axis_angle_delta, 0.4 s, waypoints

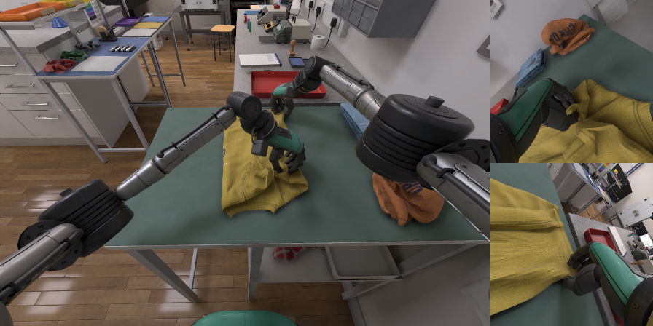R 743 -134 916, 11 -9 -99, 73 68 2, 25, tips 15 29 123, 21 70 125, 4 70 125, -12 66 121, -28 68 110. L 474 -108 917, 1 -3 -100, -10 99 -3, 15, tips 16 -34 123, 21 -62 125, 4 -66 124, -12 -61 122, -27 -63 109. Base. Head 0 42. Camera 125 0 1323, 68 0 -74, 0 -100 0

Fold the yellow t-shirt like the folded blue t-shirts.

right position: -0.1 0.0 -0.2; rotation: -0.73 0.65 -0.19 0.6; gripper: 0.0; thumb: 0.3 2.6 -1.0; index: -0.1 -1.9 -0.5; middle: 0.0 -1.1 -0.3; ring: 0.0 -0.3 0.0; little: 0.0 -0.5 0.0
left position: 0.1 0.0 0.0; rotation: -0.65 0.70 -0.30 0.1; gripper: 0.0; thumb: 0.2 -1.9 -0.7; index: -0.1 1.2 -0.4; middle: 0.0 0.8 -0.2; ring: 0.0 0.2 0.0; little: 0.0 0.2 0.0
base: 0.0 0.0 0.0
head: 0.0 0.1
